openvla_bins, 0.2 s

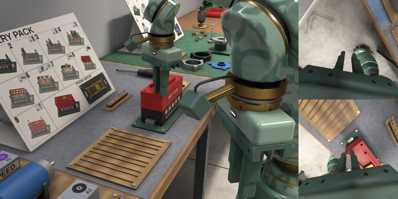R 31 -27 896, 0 91 42, -61 -33 72, 15. L 125 111 449, 0 90 43, -19 -42 89, 21. Base. Camera 467, 0 -91 -42

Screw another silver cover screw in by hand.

128 128 128 128 123 126 35 128 128 128 128 128 128 50 128 128 128
